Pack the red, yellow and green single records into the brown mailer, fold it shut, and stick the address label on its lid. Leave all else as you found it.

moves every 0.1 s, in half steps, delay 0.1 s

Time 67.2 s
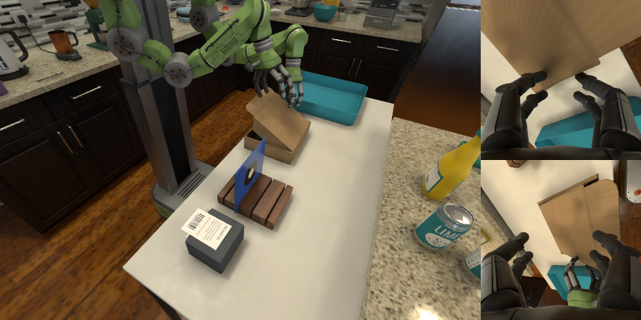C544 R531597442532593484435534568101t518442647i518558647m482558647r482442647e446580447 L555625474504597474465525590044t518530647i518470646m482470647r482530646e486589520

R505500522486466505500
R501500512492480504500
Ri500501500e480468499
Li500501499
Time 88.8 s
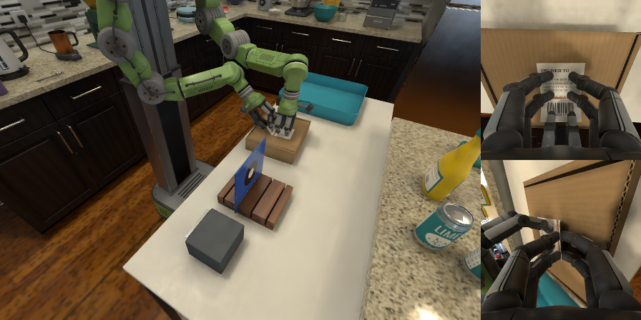C544 R532636447564570468437571531000t518493646i518506646m482507646r482494646e418597446 L547638440501600500456500410022t518518646i518480646m482481646r482519646e494574497

L498526504i500501501r500501501
Rt500503498i500494496m500495498r500505498 L498526504t500499500i500503500m500503500r500498500
R502496500t500501499i500498499m500498499r500502499 Lt500496499i500508498m500508498r500493498
Rt500499500i500501500m500501500r500499500 Lt500493498i500511497m500512497r500489497
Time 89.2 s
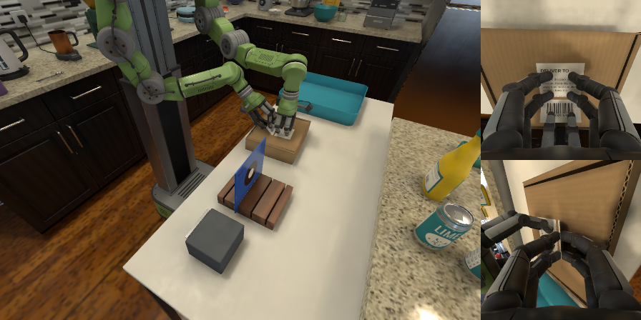C544 R532636447564570468437571531000t518493646i518506646m482507646r482494646e418597446 L547638440501600499456500410023t518518646i518480646m482481646r482518646e494574497

R502494500t500499500i500502500m500502500r500499500 Lm500510497r500490497
R502494500t500498500i500502500m500502500r500498500
R502494500t500497500i500503500m500502500r500497500 Lt500499501i500500501m500499500r500501500
R500494502t500494500i500507500m500506500r500494500 Lt500501502i500497502m500496502r500505502
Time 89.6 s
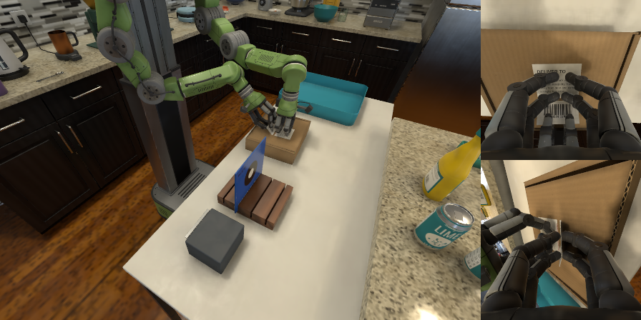C544 R532636447564570469437571531001t518491646i518508647m482509646r482492646e419597446 L546639439501600498455499411008t518513643i518490643m482492643r482508643e494574497

R496496504t500494500i500508499m500507500r500493500 Lt500507504i500490504m500489504r500511504
R492496506i500507498m500507500 Lt501508504i500488504
R490494507i500504498m500505500 Lt501509504i500487504m500489503r500510503
R485492509 Lt501509504i500487504m500489503r500510503
